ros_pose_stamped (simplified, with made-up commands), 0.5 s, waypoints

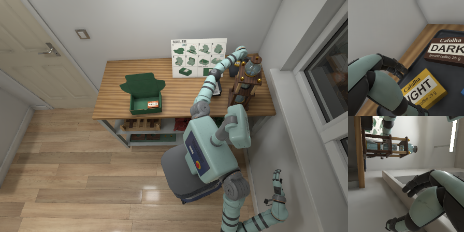R 386 -276 908, 82 44 -37, -9 74 67, 54, tips 13 6 105, 18 72 105, 3 73 105. L 681 604 893, 8 -7 -99, -62 -78 0, 70, tips 13 2 104, 18 -80 105, 3 -81 105. Base. Camera -169 -230 2001, 11 46 -88, 93 -37 -8
right_pose: {position: {x: 0.3864, y: -0.2760, z: 0.9082}, orientation: {x: 0.130, y: 0.818, z: 0.340, w: 0.446}}
right_gripper: {position: 0.0540}
right_thumb: {thumb_x: 0.0126, thumb_y: 0.0057, thumb_z: 0.1046}
right_index: {index_x: 0.0181, index_y: 0.0720, index_z: 0.1054}
right_middle: {middle_x: 0.0035, middle_y: 0.0727, middle_z: 0.1049}
left_pose: {position: {x: 0.6808, y: 0.6038, z: 0.8931}, orientation: {x: 0.943, y: -0.329, z: 0.050, w: 0.020}}
left_gripper: {position: 0.0701}
left_thumb: {thumb_x: 0.0128, thumb_y: 0.0022, thumb_z: 0.1045}
left_index: {index_x: 0.0180, index_y: -0.0804, index_z: 0.1051}
left_middle: {middle_x: 0.0033, middle_y: -0.0806, middle_z: 0.1052}
base: {forward: 0.0000, left: 0.0000, turn_left: 0.000}

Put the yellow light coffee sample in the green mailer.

right_pose: {position: {x: 0.3862, y: -0.2759, z: 0.9083}, orientation: {x: 0.130, y: 0.818, z: 0.340, w: 0.446}}
right_gripper: {position: 0.0543}
right_thumb: {thumb_x: 0.0127, thumb_y: 0.0055, thumb_z: 0.1045}
right_index: {index_x: 0.0180, index_y: 0.0722, index_z: 0.1054}
right_middle: {middle_x: 0.0035, middle_y: 0.0732, middle_z: 0.1048}
left_pose: {position: {x: 0.6809, y: 0.6036, z: 0.8686}, orientation: {x: 0.944, y: -0.326, z: 0.050, w: 0.016}}
left_gripper: {position: 0.0687}
left_thumb: {thumb_x: 0.0128, thumb_y: 0.0019, thumb_z: 0.1044}
left_index: {index_x: 0.0180, index_y: -0.0784, index_z: 0.1051}
left_middle: {middle_x: 0.0033, middle_y: -0.0800, middle_z: 0.1052}
base: {forward: 0.0002, left: 0.0000, turn_left: 0.000}
